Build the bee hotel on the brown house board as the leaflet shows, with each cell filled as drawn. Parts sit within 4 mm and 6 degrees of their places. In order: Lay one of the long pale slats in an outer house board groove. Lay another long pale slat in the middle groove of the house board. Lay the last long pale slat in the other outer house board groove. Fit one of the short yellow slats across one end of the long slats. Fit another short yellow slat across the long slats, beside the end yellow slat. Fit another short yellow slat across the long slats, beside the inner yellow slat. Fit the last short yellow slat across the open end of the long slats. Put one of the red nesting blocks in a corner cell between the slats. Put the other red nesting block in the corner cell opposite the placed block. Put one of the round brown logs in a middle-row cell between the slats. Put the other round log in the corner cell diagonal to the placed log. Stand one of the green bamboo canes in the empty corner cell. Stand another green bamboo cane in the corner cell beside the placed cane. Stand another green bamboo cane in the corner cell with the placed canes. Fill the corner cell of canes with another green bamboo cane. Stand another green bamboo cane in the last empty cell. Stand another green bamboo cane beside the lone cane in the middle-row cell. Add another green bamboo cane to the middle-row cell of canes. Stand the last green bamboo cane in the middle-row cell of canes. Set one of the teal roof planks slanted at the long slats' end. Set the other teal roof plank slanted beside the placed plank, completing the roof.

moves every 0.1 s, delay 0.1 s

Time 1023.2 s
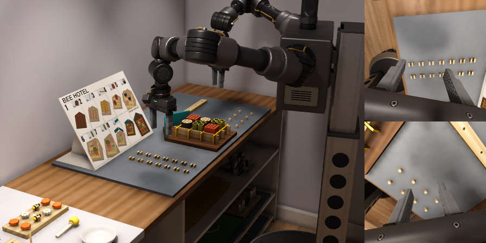C521 R543690844500600500452500588044e577598889 L483684695500600500430500572067e516596647

done
